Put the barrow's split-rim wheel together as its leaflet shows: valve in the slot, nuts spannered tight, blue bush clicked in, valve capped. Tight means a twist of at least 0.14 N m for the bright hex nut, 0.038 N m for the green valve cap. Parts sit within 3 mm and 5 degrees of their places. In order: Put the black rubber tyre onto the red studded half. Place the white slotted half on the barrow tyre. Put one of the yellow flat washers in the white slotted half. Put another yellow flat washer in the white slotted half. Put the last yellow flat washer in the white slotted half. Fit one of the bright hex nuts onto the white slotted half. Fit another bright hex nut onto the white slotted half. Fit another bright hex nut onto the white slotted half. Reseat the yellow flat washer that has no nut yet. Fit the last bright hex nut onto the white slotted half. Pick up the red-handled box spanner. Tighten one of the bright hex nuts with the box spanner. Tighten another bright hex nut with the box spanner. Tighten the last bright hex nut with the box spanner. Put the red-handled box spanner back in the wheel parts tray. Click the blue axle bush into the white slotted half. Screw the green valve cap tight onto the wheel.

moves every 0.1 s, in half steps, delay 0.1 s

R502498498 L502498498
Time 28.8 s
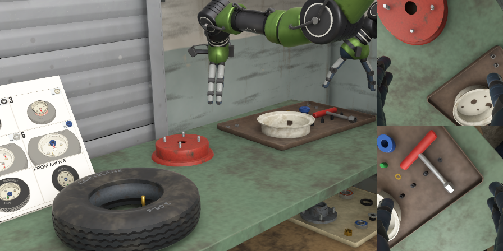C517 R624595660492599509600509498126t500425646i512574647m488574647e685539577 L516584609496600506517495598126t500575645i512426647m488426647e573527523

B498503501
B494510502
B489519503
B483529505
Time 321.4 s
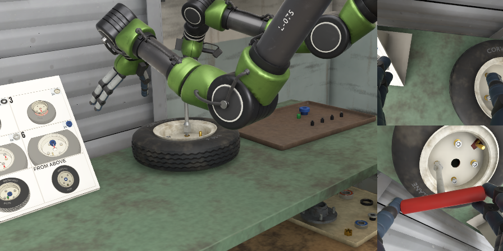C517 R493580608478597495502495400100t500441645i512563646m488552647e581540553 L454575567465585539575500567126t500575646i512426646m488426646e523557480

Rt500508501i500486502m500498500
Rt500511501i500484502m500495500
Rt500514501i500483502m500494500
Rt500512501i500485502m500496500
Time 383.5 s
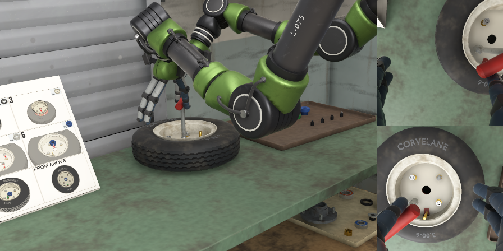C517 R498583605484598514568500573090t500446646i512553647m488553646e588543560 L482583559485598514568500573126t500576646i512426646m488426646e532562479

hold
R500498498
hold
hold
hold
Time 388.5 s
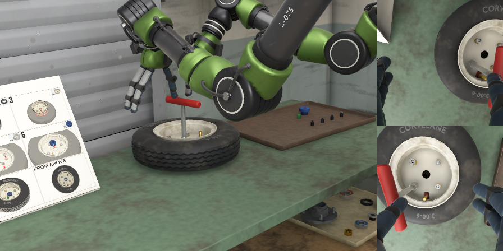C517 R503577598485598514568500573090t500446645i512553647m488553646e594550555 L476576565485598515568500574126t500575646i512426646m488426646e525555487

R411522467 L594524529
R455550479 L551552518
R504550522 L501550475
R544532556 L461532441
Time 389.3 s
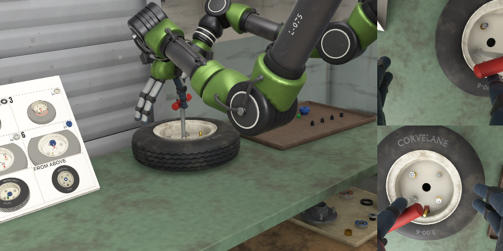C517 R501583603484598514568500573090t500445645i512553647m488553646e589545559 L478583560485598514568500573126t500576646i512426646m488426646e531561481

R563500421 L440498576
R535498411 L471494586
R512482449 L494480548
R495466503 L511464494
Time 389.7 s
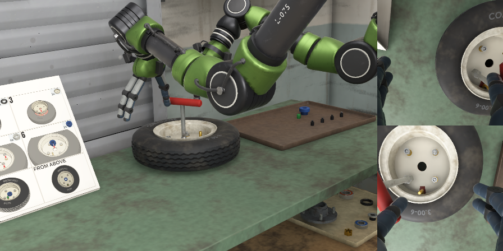C517 R510583593484598515568500573090t500446646i512553647m488553646e599555552 L469583571485598514568500573126t500575646i512426646m488426646e522553488

R459454547 L547454449
R420454559 L585454437
R389466527 L615468472
R385482485 L621484512
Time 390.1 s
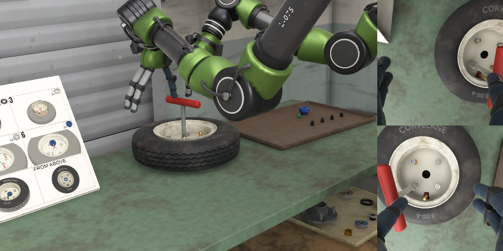C517 R503577598485598514568500573090t500446646i512553647m488553646e594550555 L476576565485598515568500574126t500575646i512426646m488426646e525555487

R413492467 L594496529
R452496473
hold
L509498502
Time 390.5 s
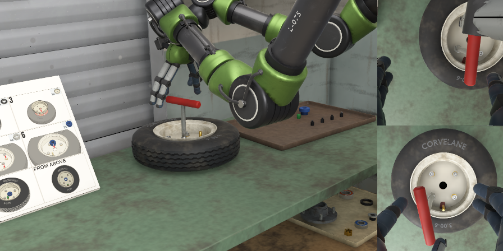C517 R490575595485598514568500573090t500446646i512553647m488553646e583540557 L489575569485598514568500574126t500575646i512426646m488426646e533559486

R499498496
hold
R502514498 L502514500
R502542500 L502542500
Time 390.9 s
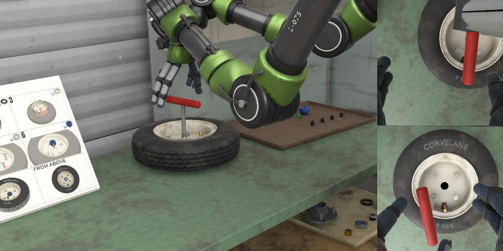C517 R489575595485598514568500573090t500446646i512553647m488553646e583540556 L490575569485598514568500574126t500575646i512426646m488426646e533559486

R516554517 L490554480
R537542550 L469542447
R564520564 L441520433
R591506553 L417504444
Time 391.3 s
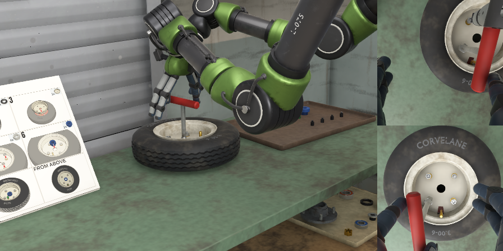C517 R492582599485598514568500573090t500445646i512553647m488553646e584541557 L487582565485598514568500573126t500576646i512426646m488426646e534561483

R601502516 L406500481
R599500473 L407498524
R579500437 L427498560
R549500410 L457498587
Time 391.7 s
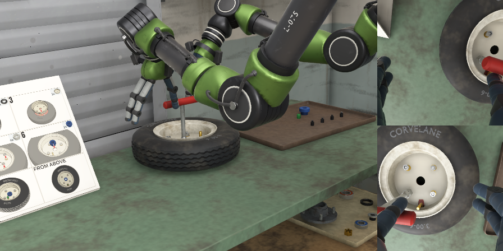C517 R506583601484598514568500573090t500445646i512553647m488553646e594549557 L473583563485598514568499573126t500576646i512426646m488426646e528559482

R521490426 L484488571
R505474476 L500472520
R477458529 L526458468
R439452560 L565452437
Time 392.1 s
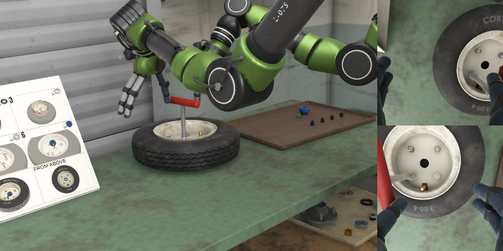C517 R510581592484598515568500573090t500446646i512553647m488553646e599556550 L469581571485598514568500573126t500575646i512426646m488426646e522552490

R403458545 L600460452
R382474504 L624478495
R396504473 L609506524
R432540467 L573542528
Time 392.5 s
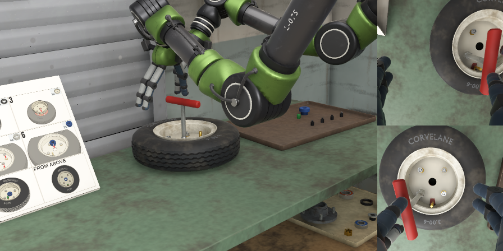C517 R496576598485598514568500573090t500446646i512553647m488553646e588544557 L483575566485598515568500574126t500575646i512426646m488426646e529558485

R481554498 L524554497
R525542542 L480542453
R562520561 L443520434
R591506553 L417504444
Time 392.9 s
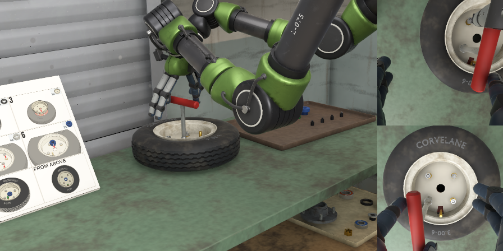C517 R492582599485598514568500573090t500445646i512553647m488553646e584541557 L487582565485598514568500574126t500576646i512426646m488426646e534561483

R601502516 L406500481
R599500475 L407498524
R577500437 L427498560
R547500411 L457498587
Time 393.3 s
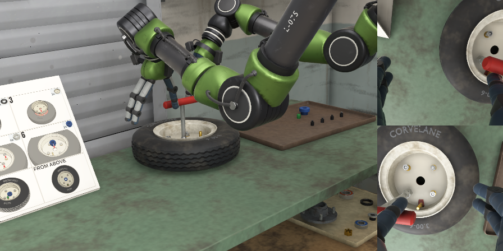C517 R507583601484598514568500573090t500445646i512553647m488553646e594549557 L473583563485598514568499573126t500576646i512426646m488426646e527559482

R521490426 L484488571
R505474474 L500472520
R479460529 L526458468
R439452560 L565452437
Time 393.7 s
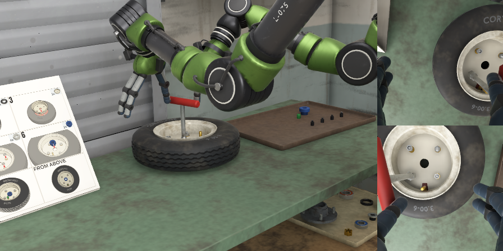C517 R510581592484598515568500573090t500446646i512553647m488553646e599556551 L469581571485598514568500573126t500575646i512426646m488426646e522552490

R403460547 L600460452
R382474502 L624478495
R396504471 L611506524
R432538467 L575540527
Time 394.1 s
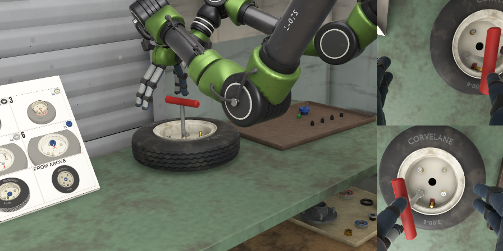C517 R496576598485598514568500573090t500446646i512553647m488553646e588544557 L483575566485598515568500574126t500575646i512426646m488426646e529558485

R482552500 L524554497
R525542544 L480542453
R562522561 L443520434
R588508551 L417506444
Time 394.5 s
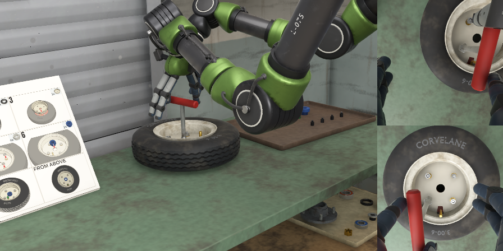C517 R492582599485598514568500573090t500445646i512553647m488553646e584541557 L487582565485598514568500574126t500575646i512426646m488426646e534561483

R601502514 L404500481
R599500473t500501499 L407498524
R579500439 L427498560
R547500411 L457498587
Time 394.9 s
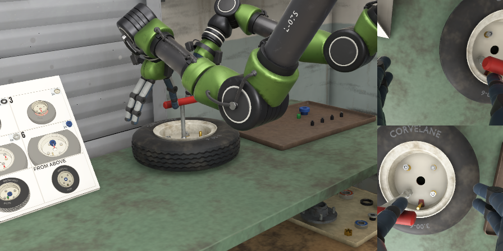C517 R507583601484598514568500573090t500446646i512553647m488553646e594549557 L473583563485598514568499573126t500575646i512426646m488426646e527559482

R521490426 L484488571
R505474474t500499500 L500472520
R479460529 L526458468
R439450562 L565452437
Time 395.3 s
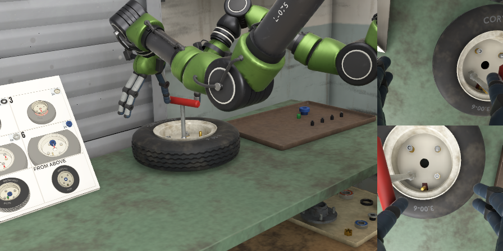C517 R510581592484598515568500573089t500446645i512553647m488553646e599556550 L469581571485598514568500573126t500575646i512426646m488426646e522552490

R403458547 L600460452
R382472504 L624476495
R396504471 L609506524
R432540467 L575542527
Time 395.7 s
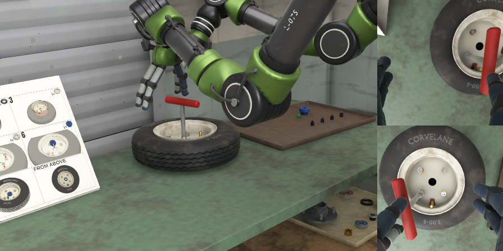C517 R496575598485598514568500573090t500446645i512553647m488553646e588544558 L483575566485598515568500574126t500575646i512426646m488426646e529558485

R481554498 L524554497
R525544542 L480542453
R562522561 L444520436
R589506553 L417506444
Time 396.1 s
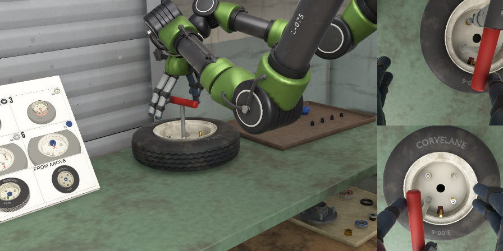C517 R492582599485598514568500573090t500446645i512553647m488553646e584541557 L487582565485598514568500574126t500575646i512426646m488426646e534561483

R601502516 L406500481
R599500475 L406498522
R579500437 L427498560
R547500411t500501501 L457498587
